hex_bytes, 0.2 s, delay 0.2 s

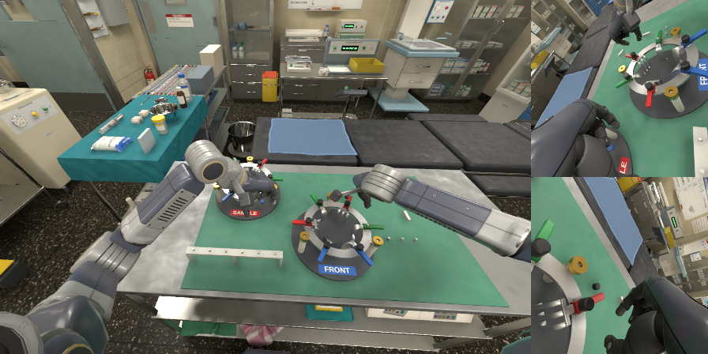R 323 501 429, 39 92 3, -1 -3 100, 17, tips 15 24 124, 15 69 125, 6 43 74, -10 41 65, -22 39 59. L -16 454 363, 0 100 0, -82 0 -58, 47, tips 15 -4 125, 15 -89 126, 6 -44 74, -10 -40 66, -21 -39 60. Base. Camera 633, 0 68 73, 100 0 0

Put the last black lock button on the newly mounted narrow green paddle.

7ECA039868129C675ED2A800800800800800800800800800800800800800800800800800800800800800814800800800800800800800800800800800800800800800800800800
